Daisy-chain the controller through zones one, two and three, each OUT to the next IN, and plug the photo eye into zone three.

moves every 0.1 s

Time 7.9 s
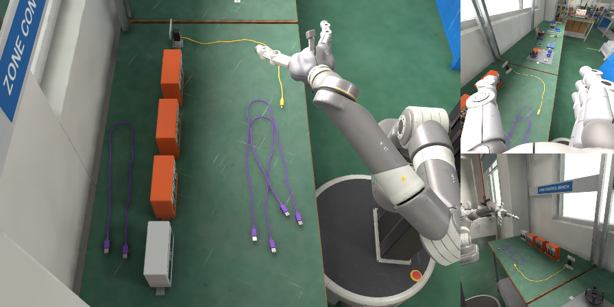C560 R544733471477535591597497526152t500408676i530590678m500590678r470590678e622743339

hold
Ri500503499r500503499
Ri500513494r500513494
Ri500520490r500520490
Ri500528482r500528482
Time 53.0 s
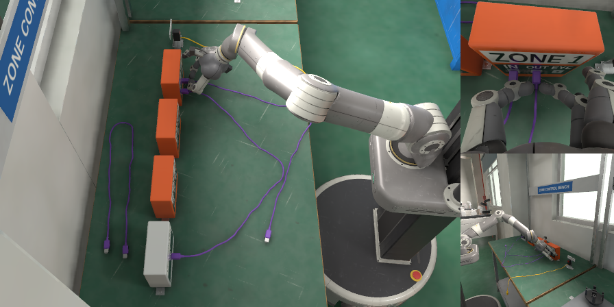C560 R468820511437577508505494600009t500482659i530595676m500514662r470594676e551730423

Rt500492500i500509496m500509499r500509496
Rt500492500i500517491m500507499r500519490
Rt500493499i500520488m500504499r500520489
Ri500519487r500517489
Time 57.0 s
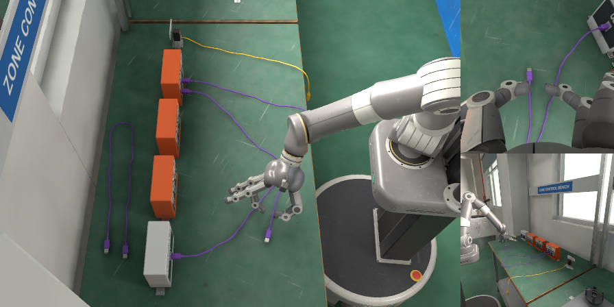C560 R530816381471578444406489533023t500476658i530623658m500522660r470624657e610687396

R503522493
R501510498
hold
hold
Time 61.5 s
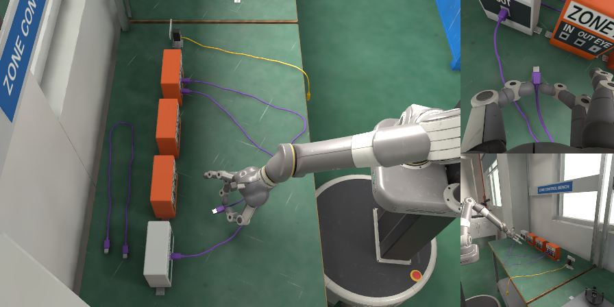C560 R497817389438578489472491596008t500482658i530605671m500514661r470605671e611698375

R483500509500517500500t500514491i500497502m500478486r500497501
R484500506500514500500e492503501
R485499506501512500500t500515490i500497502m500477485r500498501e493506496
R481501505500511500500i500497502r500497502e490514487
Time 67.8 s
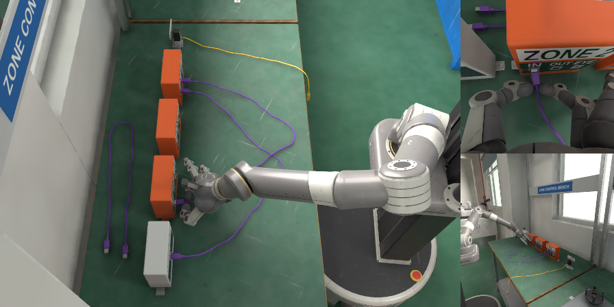C560 R468822395440578514514493599010t500481658i530624658m500514660r470623658e594723359

Ri500493506r500492506
Rt500515492i500492506m500478486r500492506
Rt500512494i500492506m500483490r500492506
Ri500492506r500492505
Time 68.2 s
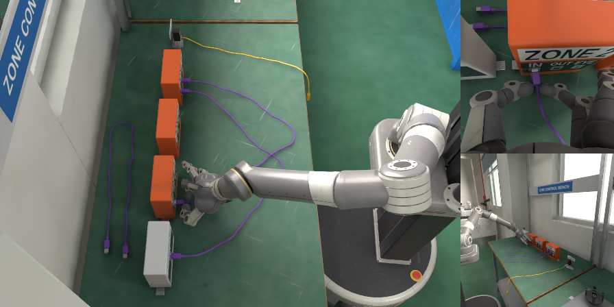C560 R468822395440578514514493599009t500481658i530614665m500514660r470614665e594723359

Rt500514492i500492505m500479487r500492505
Rt500516491i500492505m500476484r500492505
R499500501t500519488i500492505m500472479r500492505
R496501501500501499500t500521487i500492505m500469477r500492505
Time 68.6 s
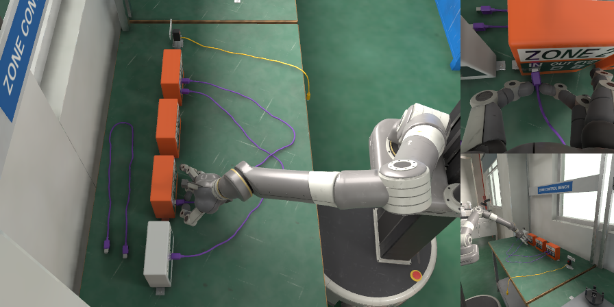C560 R468822395440578514514493599009t500482658i530605671m500514660r470604671e594723359

R492501501499502499500t500522486i500492504m500468475r500491504
R489501502499502499500i500495502
R487502504500503499500i500497501r500495502
R486502504i500497501m500468476
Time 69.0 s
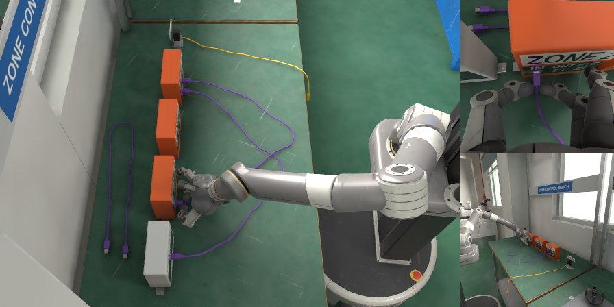C560 R467822394441580515516493599009t500482658i530597675m500514660r470595676e593726358

R485502505500503500500
R484502506
hold
hold
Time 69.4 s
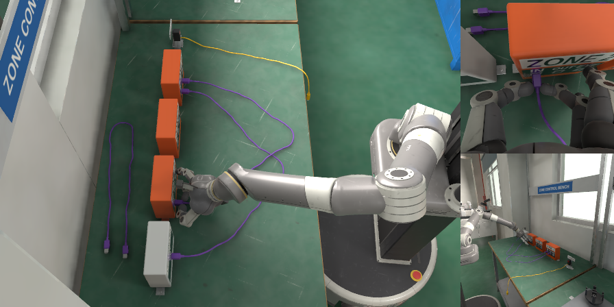C560 R466822394442580516517493598010t500482657i530595676m500515659r470594676e592728357

hold
R488503504
R490502504t500521487m500469479
R493502503t500520488m500470480
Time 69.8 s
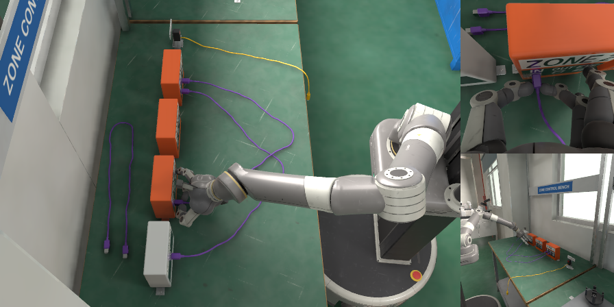C560 R466822394441580515517493598010t500482658i530595676m500515659r470594676e592728357

R497501502500501499500
R500501502500500499500t500519488m500471481
R502501501t500519488m500472482
Rm500473482
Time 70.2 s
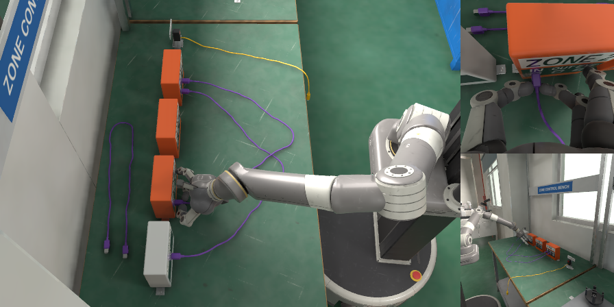C560 R466822394441580515516493598010t500481658i530595676m500514659r470594676e593726358

Rt500519488
R500501501
hold
R500501501t500511494m500484491
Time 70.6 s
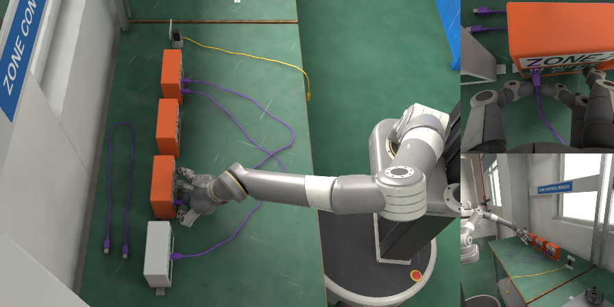C560 R466822394442580515517493598009t500481658i530595676m500514660r470594676e593727357

Rt500501499m500498499
Rt500499500m500501500
Rt500497500m500503500
Rt500496500m500504500
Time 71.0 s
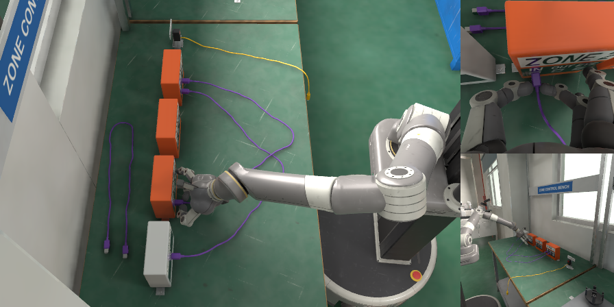C560 R466822394442580516517493598012t500480658i530595676m500516660r470594676e593727357

R500500500t500494500i500507497m500506500r500507497
Rt500496499i500518490m500506500r500516491
Rt500498499i500520488m500503500r500517491
Ri500518488r500516490
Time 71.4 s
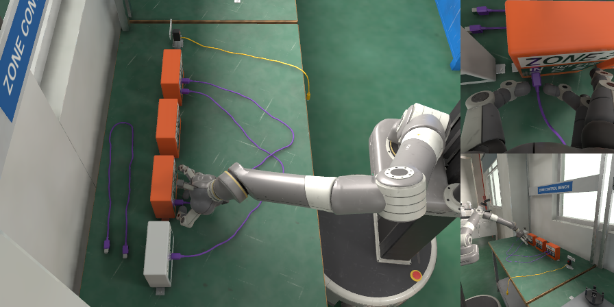C560 R466822394442580516517493598023t500475658i530609668m500521660r470607670e593727357

Rt500501500i500513490r500514490
Ri500509493r500512491
Ri500506495r500509493
Rr500505496
